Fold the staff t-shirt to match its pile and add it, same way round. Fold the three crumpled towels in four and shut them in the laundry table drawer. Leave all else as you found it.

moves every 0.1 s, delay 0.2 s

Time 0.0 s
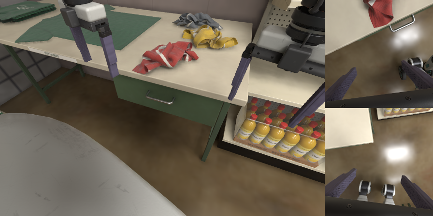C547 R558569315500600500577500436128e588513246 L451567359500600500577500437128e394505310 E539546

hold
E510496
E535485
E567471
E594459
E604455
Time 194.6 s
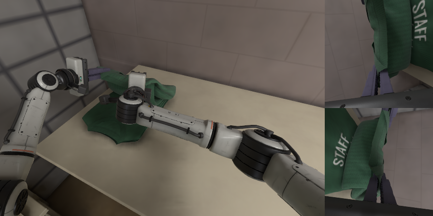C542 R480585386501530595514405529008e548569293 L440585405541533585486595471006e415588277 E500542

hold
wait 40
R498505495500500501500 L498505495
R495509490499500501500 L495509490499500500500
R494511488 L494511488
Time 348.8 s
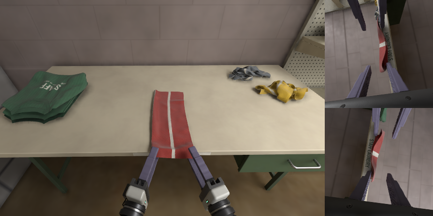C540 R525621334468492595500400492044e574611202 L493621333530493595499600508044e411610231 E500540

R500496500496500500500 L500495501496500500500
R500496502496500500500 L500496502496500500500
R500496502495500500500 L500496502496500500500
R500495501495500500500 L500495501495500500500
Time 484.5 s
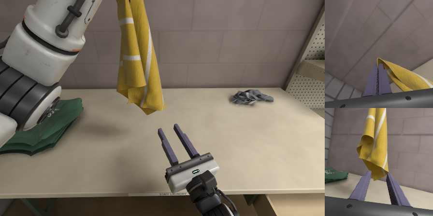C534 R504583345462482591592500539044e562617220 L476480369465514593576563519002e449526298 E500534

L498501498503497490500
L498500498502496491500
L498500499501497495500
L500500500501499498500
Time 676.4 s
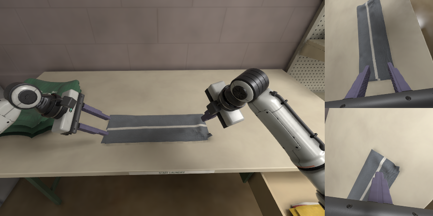C540 R539603360494587548539547421000e586580281 L448608354548581534501538408050e386574267 E500540

R490517509498499482500 L511512512491499501500
R490517509498500482500 L510513511491499501500
R490516509498500483500 L510513511491500502500
R490516509498499483500 L510512512490500502500
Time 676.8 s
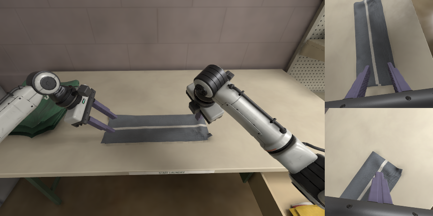C540 R535609364518588545550531419000e574576288 L453612359546586523502525403050e395572278 E500540

R490516509498499483500 L511512512490499501500
R490515509498499483500 L511512511491499501500
R490515509498499483500 L510512512492499502500
R491515509498500484500 L509512511492499502500
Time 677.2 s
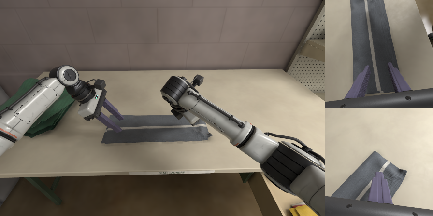C540 R530616368540581542557513419000e558572292 L458617364544589509502509400050e408568288 E500540

R495513505499500490500 L506513506495499501500
R498512501 L502512502
R500508500 L499508500
hold
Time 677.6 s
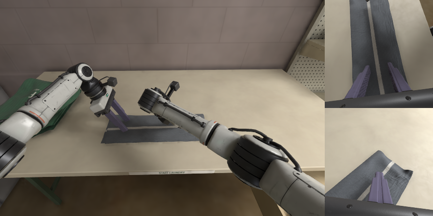C540 R528622371555573540558500419000e544569292 L462623367542591500502499400050e418565293 E500540

R500501500
hold
hold
R500502500 L500501500
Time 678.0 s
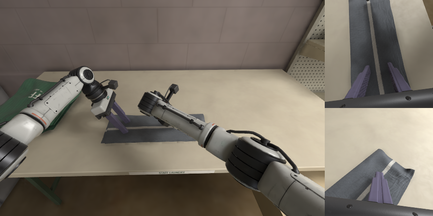C540 R527623371555573540559501419000e545570292 L461624367542591501502500400050e418565293 E500540

R500503500 L501502500
R500503499 L501503500
R500503499 L501503500500501500500
R500504500499500499500 L500503500
R500504500 L500502501
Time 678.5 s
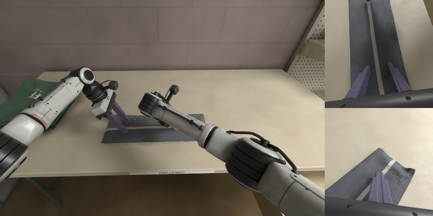C540 R527624371555573540559501419000e545570291 L462625367542591501502500400050e418565293 E500540

hold
hold
hold
R500502500 L500502500
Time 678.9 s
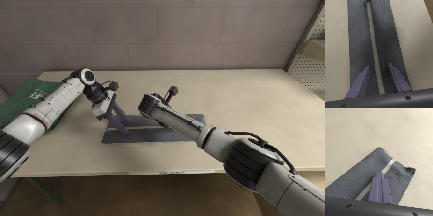C540 R528625371556573540559499419000e543570291 L462626367542591501502500400050e419565293 E500540

R500503500
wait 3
R499503506500494501500e510500502 L501502494500494500500
R498503512500489501500 L502502488500489500500
R499503514500487500500 L502502485499487500500
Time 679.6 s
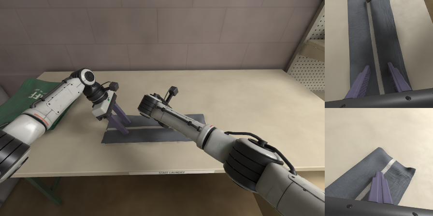C540 R527625372554573542561500421000e545570292 L462626367542591503505500400050e416567292 E500540

R498503515499487500500 L503502485499487500500
R497503515499487500500 L504502485500487500500
R496503515500487500500 L504502485500487500500
R495503514500486500500 L505502485499487500500
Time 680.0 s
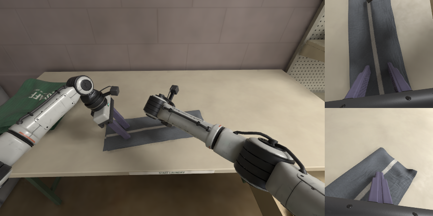C540 R526625378545573551575499434000e550571292 L463626360541591511524501403050e407575284 E500540

R495503514500486501500 L506502486499488499500
R494503514500487501500 L506502487499488499500
R493503513500487500500 L506502486499487500500
R492503513500487500500 L507502487499487500500
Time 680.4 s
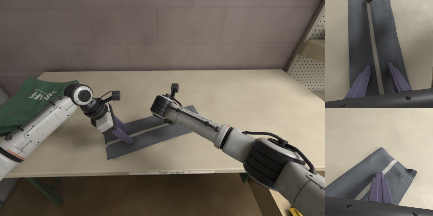C540 R524625384534573560587500450000e555571293 L465626354538591518542500409050e402579278 E500540

R492503513499487500500 L508502487500487500500
R491503512499487501500 L509502488500487500500
R491503511500487501500 L509502488499487500500
R490503511500486500500 L510502488499487500500
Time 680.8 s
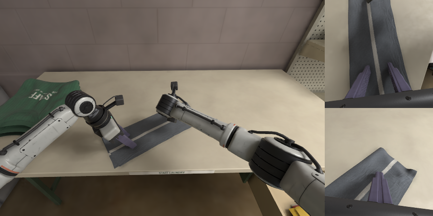C540 R520625389522573565595500468000e559571293 L469626349534590526560501420050e401583274 E500540

R489503510500486500500 L511502489499487500500
R489503510500487500500 L511502489499488500500
R490503509500488500500e504495503 L511502490500488500500
R493503506499492501500e503496502 L507502494500492500500e503502501
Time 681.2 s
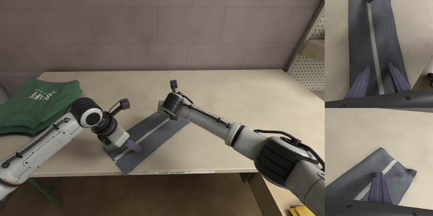C540 R516625394509573568599500487000e561571293 L473626344528591531574500433050e402586272 E500540

Le500499502
hold
R500502500500500500500
hold
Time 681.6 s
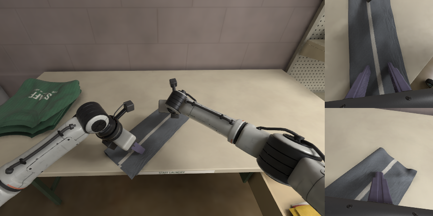C540 R514625395504573568600500494000e562569294 L475626342526590534578500438050e403586273 E500540

hold
R495503503499495499500 L505502497499495500500
R490503507499489499500 L509502493499490501500
R487503507499487500500 L512502491499488501500
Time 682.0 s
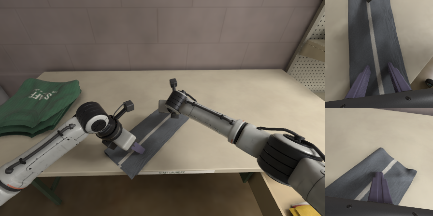C540 R513625396502573568600500497000e562569294 L476626342525591534580500440050e404587273 E500540

R487503506500487500500 L513502492500487500500
R486503506500487500500 L513502493500487500500
R485503506499487500500 L514502493499487500500
R485503505499487500500 L514502494499487500500
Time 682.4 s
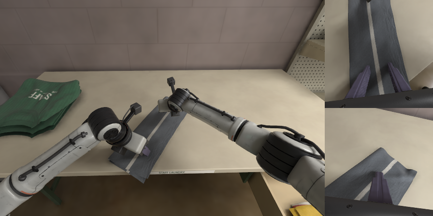C540 R508625398489573568599499516000e561568294 L481626338518591538590500456050e410590273 E500540

R485503503500487500500 L514502495500487500500
R485503502500487500500 L515502496500487500500
R485503502499487500500 L515502496500487500500
R485503502499487500500 L514502497499487501500
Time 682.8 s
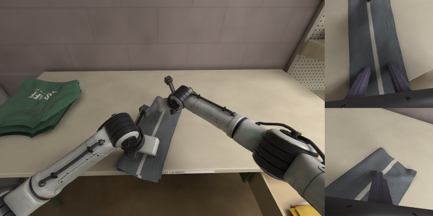C540 R502625400478573565595499533000e559567295 L486626336511591541596500473050e416592274 E500540

R484503500500487500500 L514502497499487500500
R484503499500486500500 L515502498500487500500
R485503499499487500500 L514502499500488500500
R491503499499492500500 L509502500500493500500
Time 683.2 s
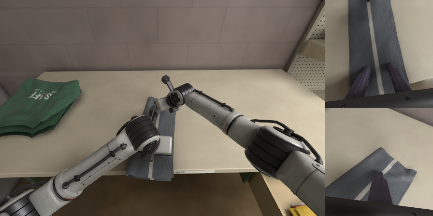C540 R495625401464573558585499553000e553565295 L493626335502591542600500495050e429594276 E500540

R496503499
hold
hold
hold
